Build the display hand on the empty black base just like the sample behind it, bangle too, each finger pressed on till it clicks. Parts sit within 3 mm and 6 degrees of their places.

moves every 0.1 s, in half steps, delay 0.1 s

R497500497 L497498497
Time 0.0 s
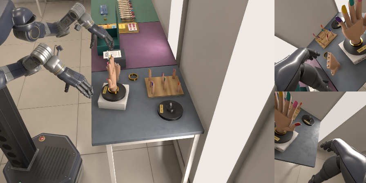C544 R432702460500600500599500488096t515488623i521606624m504606625r487607622l472604602e362698501 L446707555500600499401500512096t515512623i521394624m504394625r487393622l472396602e377704602

R499498499
R501496499500498497500
R509490497499498496500
R516486496497496494500e517504492
R521480496497494491500e524508488
R527476496497492489500e528510486
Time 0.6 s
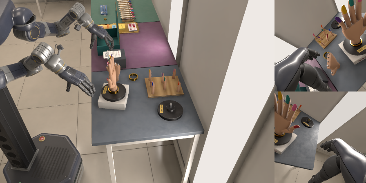C544 R435700459503600499599497490096t515488623i521606624m504606625r487607622l472604602e364698500 L446707555500600499401500512096t515512623i521394624m504394625r487393622l472396602e377704602

R531472495495490486500e531510483
R537466495493490484500e536512479
R541462493492488483500e541512474
R545460492489484483500e546514469
R547458491485482481500e549514464
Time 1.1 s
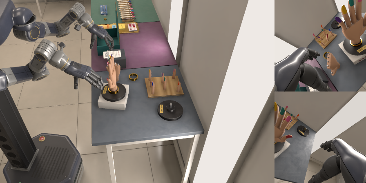C544 R446691458517598493598483501096t515488623i521606624m504606625r487607622l472604602e374701495 L446707555500600499401500512096t515512623i521394624m504394625r487393622l472396602e377704602

R547458491485482481500e550514460
R547460491482480481500e550520451
R548464492479478484500e552520444
R548472492476478487500e550518437
R548480489473476490500e547520431
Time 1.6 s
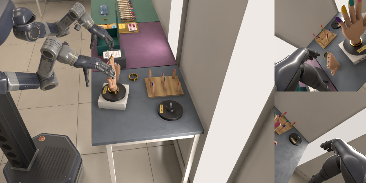C544 R459681456533593482593471521096t515488623i521606624m504606625r487607622l472604602e388705483 L446707555500600499401500512096t515512623i521394624m504394625r487393622l472396602e377704602

R545488486473474493500e545520426
R544500485472474497500e542520420
R543514481470474501500e536520411
R540528475472472505500e528520408
R536540468474472508500e521520404
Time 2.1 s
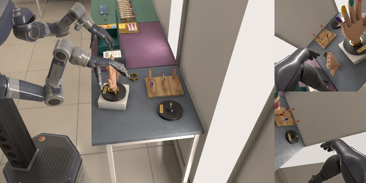C544 R474681452543583466582479553096t515488623i521606624m504606625r487607622l472604602e400710462 L446707555500600499401500512096t515512623i521394624m504394625r487393622l472396602e377704602

R530546459477476511500e515518401
R525546451483480511500e510514401
R521540441489484508500e503510400
R514528431496490504500e496506398
R508514425501494499500e488502399
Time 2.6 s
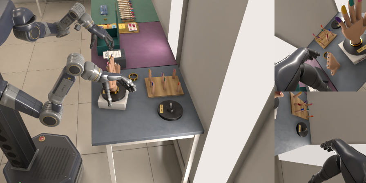C544 R482692439543581459571497570096t515488623i521606624m504606625r487607622l472604602e404714435 L446707555500600499401500512096t515512623i521394624m504394625r487393622l472396602e377704602

R501504421506498497500e483498402
R495498421509500494500e477496402
R490496421511502494500e470494403
R484498421513504496500e462492406
R478500423511504497500e453490412
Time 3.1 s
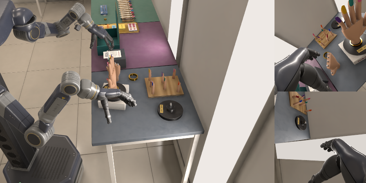C544 R482693418545582465571490570096t515488623i521606624m504606625r487607622l472604602e398713408 L446707555500600499401500512096t515512623i521394624m504394625r487393622l472396602e377704602

R471506428513504499500e447492417
R465510430514506500500e443492424
R461514432516506502500e439492431
R460516436517506503500e434490438
R455518440518508504500e431490444
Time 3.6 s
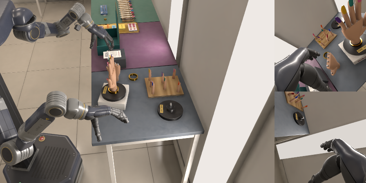C544 R474697399544586474574482564096t515488623i521606624m504606625r487607622l472604602e383711386 L446707555500600499401500512096t515512623i521394624m504394625r487393622l472396602e377704602

R454520444520508506500e430490451
R453520449521508504500e430492460
R451520453521510504500e430492465
R451520456520510506500e432492471
R452518460520510506500e437492478
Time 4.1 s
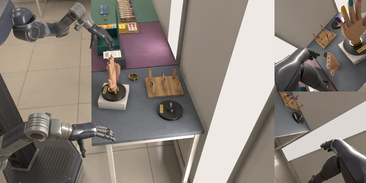C544 R462702386539591486580475555096t515488623i521606624m504606625r487607622l472604602e364709373 L446707555500600499401500512096t515512623i521394624m504394625r487393622l472396602e377704602

R454516464518510504500e438492482
R455516468518510504500e442494487 L499500501
R458514474520510503500e446494491
R461512477517510503500e452494494
R465512478514508503500e456494495
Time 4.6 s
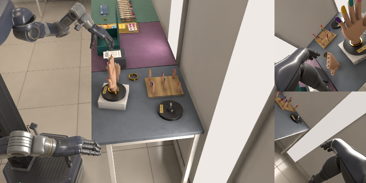C544 R449707376534594501586469540096t515488623i521606624m504606625r487607622l472604602e347708369 L446707555500600499401500512096t515512623i521394624m504394625r487393622l472396602e377704602

R469510483514508503500e463494497
R473508487513508502500e469496500
R479504490510506502500e475498500
R483504491508504500500e480498500
R486502494506502500500e486498500
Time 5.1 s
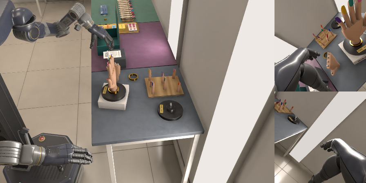C544 R443709373532594508589467531096t515488623i521606624m504606625r487607622l472604602e337706368 L446707555500600499401500512096t515512623i521394624m504394625r487393622l472396602e377704602

R492500497503502500500e493498501
R496500499
hold
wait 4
R496496501
hold
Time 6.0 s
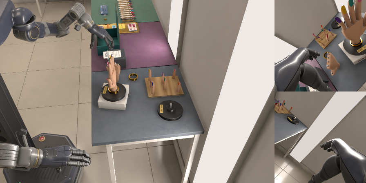C544 R441710372532594511589466529096t515488623i521606624m504606625r487607622l472604602e335706368 L446707555500600499401500512096t515512623i521394624m504394625r487393622l472396602e377704602

hold
hold
L513506502500502500500t500499500r500505500l500503502
L531518500500504500500t500486503i500507502m500504500
L559534501500506500500t500498501i500503501m500503500r500503500l500502501
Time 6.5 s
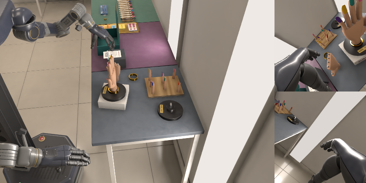C544 R441710372532594511589466529096t515488623i521606624m504606625r487607622l472604602e335706368 L448708555500600500401500513096t515511623i521395624m504394625r488396622l472397603e377704602

L585546501501510499500t500486503i500507502m500505501
L596556501501512499500t500504499i500499500m500502500e537508481
L599562501500510497500m500501500e537508478
L593566504500510497500e537508475
L583570502500510497500e536508474
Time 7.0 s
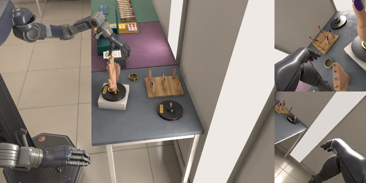C544 R441710372532594511589466529096t515488623i521606624m504606625r487607622l472604602e335706368 L472723555499600500402499522093t515507625i521398626m504399626r488398622l472400605e386706597

L572574502500508497500t500501500
L562576501500506497500
L548580501500504497500
L533578502500504497500
L518564502
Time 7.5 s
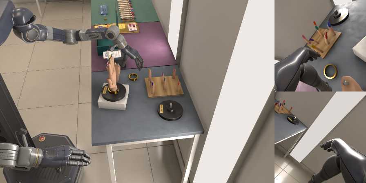C544 R441710372532594511589466529096t515488623i521606624m504606625r487607622l472604602e334706368 L490744555500600500404500528095t515508624i521398625m504399626r488398622l472400605e393710589

L507544501
L500522500500500500500
Le501496501
hold
hold
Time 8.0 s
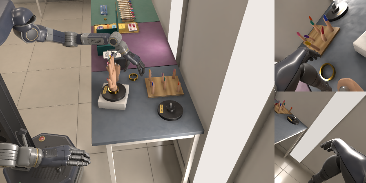C544 R441710372532594511589466529096t515488623i521606624m504606625r487607622l472604602e334706368 L491752555500600500404500529095t515508624i521398625m504399626r488398622l472400605e393713587

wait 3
L496496501
hold
hold
L499500501
hold
L499504501t500492500i500506500m500508500r500508500l500508503
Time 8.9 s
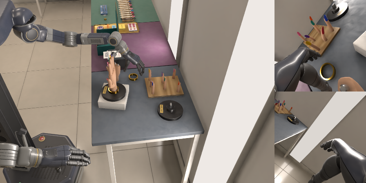C544 R441710372532594511589466529096t515488623i521606624m504606625r487607622l472604602e334706368 L491752556500600500404500529095t515508624i521398625m504399626r488398622l472400605e393713587

L500510500t500488500i500510500m500511500r500512500l500511504
L499520499i500510500m500511500r500512500l500512503
L497530500t500491500i500510500m500512500r500512500l500504500
L499530501t500489500i500510500m500511500r500511500l499500499
L499524501t500495500i500510500m500505500r500505500l499497498
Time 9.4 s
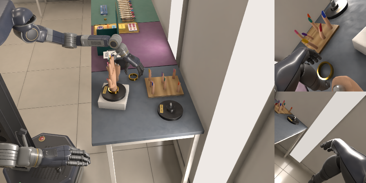C544 R441710372532594511589466529096t515488623i521606624m504606625r487607622l472604602e334706368 L491757556500600500404500529065t515494625i521413626m504415626r488414622l474417611e392715586

L497514500t500497500i500503500m500504500r500503500l499497498
L499506499t500497500i500503500l499496498
Lt500485498i500507499m500505499r500505500l499503498
Lt502468493i500516497m500509498r500505500l499504498
Lt503463490i499519496m500511497
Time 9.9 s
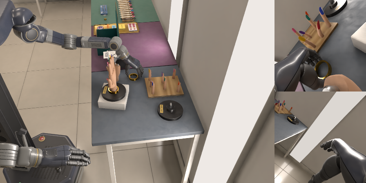C544 R441710372532594511589466529096t515488623i521606624m504606625r487607622l472604602e334706368 L491760555500600500404500529052t515487624i521419626m504420625r488421622l473420611e392716585

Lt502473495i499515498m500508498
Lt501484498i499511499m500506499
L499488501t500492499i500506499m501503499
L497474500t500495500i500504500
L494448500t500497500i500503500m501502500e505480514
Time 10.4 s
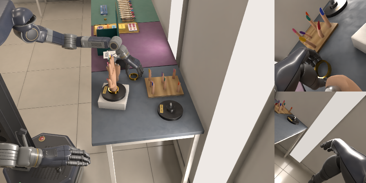C544 R441710372532594511589466529096t515488623i521606624m504606625r487607622l472604602e334706368 L491759555500600500404500529052t515486624i521419625m504420625r488424622l472422609e392716585

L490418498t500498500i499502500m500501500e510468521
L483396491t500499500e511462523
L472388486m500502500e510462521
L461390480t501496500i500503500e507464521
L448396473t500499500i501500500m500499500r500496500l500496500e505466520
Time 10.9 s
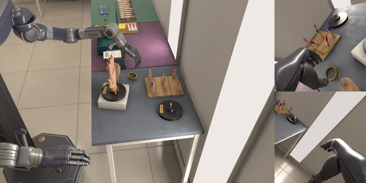C544 R441710372532594511589466529096t515488623i521606624m504606625r487607622l472604602e334706368 L487734553501600500404500529051t515486625i520420625m504421625r488424622l472422609e394708590

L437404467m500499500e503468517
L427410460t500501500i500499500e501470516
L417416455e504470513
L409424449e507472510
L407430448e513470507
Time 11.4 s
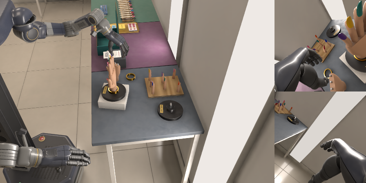C544 R441710372532594511589466529096t515488623i521606624m504606625r487607622l472604602e334706368 L468709542501600500404501529051t515486625i521420625m504420625r488420622l472418609e394700595

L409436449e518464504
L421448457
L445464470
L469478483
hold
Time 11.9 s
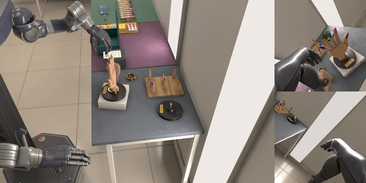C544 R441710372532594511589466529096t515488623i521606624m504606625r487607622l472604602e335706368 L449695531501600500404501529051t515486625i521420625m504420625r488420622l472418609e398692596

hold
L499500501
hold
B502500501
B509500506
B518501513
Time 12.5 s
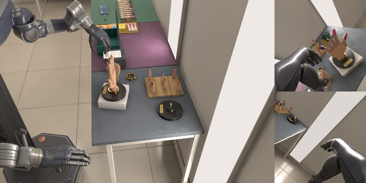C544 R441710372532594511589466529096t515488623i521606624m504606625r487607622l472604602e335706368 L448695531500600500404500529051t515486625i521420625m504420625r488420622l472418609e399691596

B528502520
B537503525
B544503530
B549504534
B553504537
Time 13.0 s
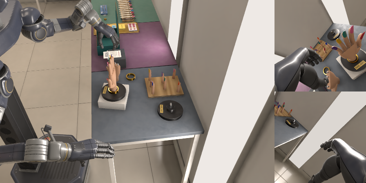C544 R466710381532594513587466536096t515488623i521606624m504606625r487607622l472604602e361706369 L461695539500600500402500521051t515486625i521420625m504420625r488420622l472418609e406691600

B556504538
B556504539
B556505539
B554505538
B550504535
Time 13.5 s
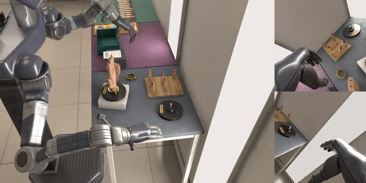C544 R511710401529594518581466548096t515488623i521606624m504606625r487607622l472604602e408706374 L482695558500600500400500507051t515486625i521420625m504420625r488420622l472418609e419691610

B544503530
B537502525
B529502520
B520501515
B510501508
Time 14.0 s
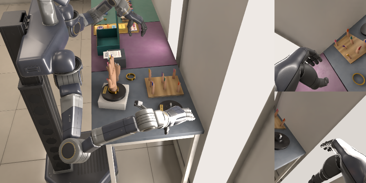C544 R542710422527594521575466557096t515488623i521606624m504606625r487607622l472604602e443706383 L497695574500600500400500496051t515486625i521420625m504420625r488420622l472418609e428691619

hold
hold
hold
hold
hold
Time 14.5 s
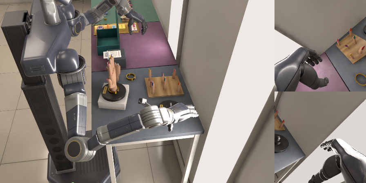C544 R545709424527594521574466558096t515488623i521606624m504606625r487607622l472604602e446706385 L497695576500600500400500495051t515486625i521420625m504420625r488420622l472418609e429691620

hold
hold
hold
R497498500 L497488500500508500500
L497478500500516500500
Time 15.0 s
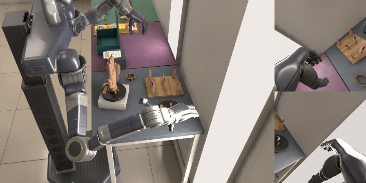C544 R545710424527594521574466558096t515488623i521606624m504606625r487607622l472604602e447706385 L498695576500600500400500495051t515486625i521420625m504420625r488420622l472418609e429691620

L499462501500528500500
L499448501500540500500e498466510
L497440500500546500500e496450513
L497438500500548500500e508454506
L497438500500548500500e516460502
